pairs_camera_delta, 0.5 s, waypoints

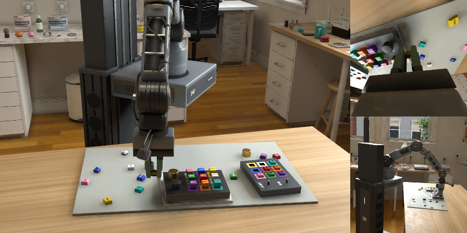R -52 131 1009, -1 93 38, -100 -1 -2, 14. Base. Camera 1392, 1 -92 -38

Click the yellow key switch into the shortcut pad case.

position x=+172 y=-50 z=+64 rotation rx=+0.2 ry=-5.6 rz=-2.6 grip=-14 | base forward=+0 left=+0 turn_left=+0.0
